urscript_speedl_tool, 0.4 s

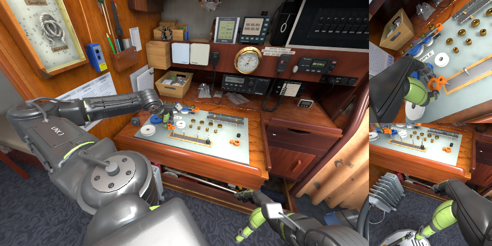R 155 467 165, -51 86 5, 29 12 95, 96, tips 15 -12 123, 21 106 124, 4 106 125, -13 107 122, -28 104 102. L -81 458 557, 0 100 0, -26 0 -97, 24, tips 15 -26 124, 24 -66 126, 7 -64 125, -10 -43 56, -22 -42 51. Base. Head 59 38. Camera 530, 0 62 78, 100 0 0

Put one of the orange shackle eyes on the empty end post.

speedl(in_tool([0.000, 0.000, 0.000, 0.00, 0.00, 0.00]), a=5) # right
rq_move(0) # right
set_thumb([0.000, 0.000, 0.000]) # right
set_index([0.000, 0.000, 0.000]) # right
set_middle([0.000, 0.000, 0.000]) # right
set_ring([0.000, 0.000, 0.000]) # right
set_little([0.000, 0.000, 0.000]) # right
speedl(in_tool([0.000, 0.002, 0.075, 0.00, 0.00, 0.00]), a=5) # left
rq_move(232) # left
set_thumb([0.000, 0.000, 0.000]) # left
set_index([0.000, 0.000, 0.000]) # left
set_middle([0.000, 0.000, 0.000]) # left
set_ring([0.000, 0.000, 0.000]) # left
set_little([0.000, 0.000, 0.000]) # left
set_base([0.000, 0.000, 0.000])
set_head([0.00, 0.00])
